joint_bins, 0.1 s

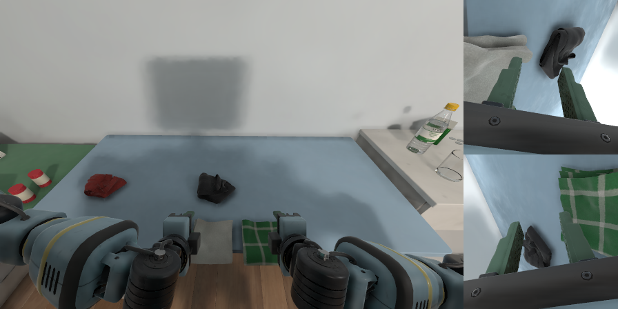R joints 71 37 -77 141 3 -102 -10, 429 -123 897, 77 2 -63, -63 -1 -77, 42. L joints 96 35 -102 139 13 -100 12, 430 113 894, 77 -2 -63, 63 -1 77, 43. Torso joints 421. Base. Head 0 40. Camera 191 0 1339, 77 0 -64, 0 -100 0

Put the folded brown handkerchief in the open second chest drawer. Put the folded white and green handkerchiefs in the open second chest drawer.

122 130 116 128 100 133 133 89 123 123 117 126 103 123 131 89 128 128 128 128 128 128
